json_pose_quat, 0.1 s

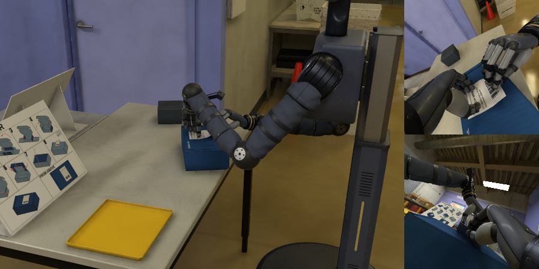R 456 9 865, 65 64 -41, 35 23 91, 0, tips 15 41 124, 20 52 125, 5 51 125, -12 47 120, -27 49 110. L 519 32 856, -7 -5 -100, -42 91 -2, 32, tips 16 -23 124, 21 -70 125, 4 -70 125, -13 -71 122, -28 -73 109. Base. Camera -48 1661 1572, 29 -87 -39, -95 -32 1
{"right": {"position": [0.456, 0.009, 0.865], "rotation": [0.187, 0.356, 0.762, 0.508], "gripper": 0.000, "thumb": [0.015, 0.041, 0.124], "index": [0.020, 0.052, 0.125], "middle": [0.005, 0.051, 0.125], "ring": [-0.012, 0.047, 0.120], "little": [-0.027, 0.049, 0.110]}, "left": {"position": [0.519, 0.032, 0.856], "rotation": [0.039, 0.215, -0.976, 0.017], "gripper": 0.032, "thumb": [0.016, -0.023, 0.124], "index": [0.021, -0.070, 0.125], "middle": [0.004, -0.070, 0.125], "ring": [-0.013, -0.071, 0.122], "little": [-0.028, -0.073, 0.109]}, "base": [0.000, 0.000, 0.000]}

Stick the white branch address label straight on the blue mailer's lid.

{"right": {"position": [0.456, 0.009, 0.871], "rotation": [0.186, 0.356, 0.761, 0.509], "thumb": [0.015, 0.039, 0.124], "index": [0.020, 0.055, 0.125], "middle": [0.005, 0.054, 0.125], "ring": [-0.012, 0.049, 0.120], "little": [-0.027, 0.052, 0.110]}, "left": {"position": [0.519, 0.032, 0.845], "rotation": [0.042, 0.216, -0.975, 0.018], "gripper": 0.020, "thumb": [0.016, -0.033, 0.122], "index": [0.021, -0.066, 0.124], "middle": [0.004, -0.069, 0.125]}}
